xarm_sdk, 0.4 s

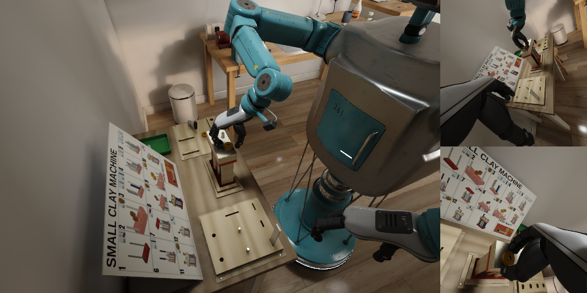R 490 -84 200, 0 0 -100, 86 -50 0, 37, tips 15 21 124, 24 72 125, 6 73 125. L 400 281 253, 1 0 -100, -69 72 0, 84, tips 15 3 124, 21 -96 125, 4 -96 125. Base. Camera 658 339 667, -22 -65 -72, -94 35 -3
right.set_servo_cartesian([490.3, -83.7, 200.3, -179.9, -0.3, 59.7])
right.set_gripper_position(323)
right.move_thumb(14.7, 20.8, 124.2)
right.move_index(23.7, 72.1, 125.3)
right.move_middle(6.5, 72.5, 124.9)
left.set_servo_cartesian([399.8, 280.9, 252.7, -179.8, 0.3, -136.3])
left.set_gripper_position(745)
left.move_thumb(14.7, 3.0, 124.0)
left.move_index(21.4, -96.2, 125.5)
left.move_middle(4.0, -96.1, 124.9)
base.move(0.0, 0.0, 0.0)

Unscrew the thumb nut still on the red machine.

right.set_servo_cartesian([489.2, -83.9, 195.5, -180.0, -0.1, 11.8])
right.set_gripper_position(193)
right.move_thumb(15.3, 28.5, 124.2)
right.move_index(23.7, 63.3, 125.3)
right.move_middle(6.4, 65.5, 124.9)
left.set_servo_cartesian([399.8, 280.7, 252.6, -179.8, 0.3, -136.3])
left.set_gripper_position(750)
left.move_thumb(14.8, 3.0, 124.0)
left.move_index(21.4, -96.0, 125.5)
left.move_middle(4.0, -96.3, 124.9)
base.move(-0.1, 0.1, 0.0)
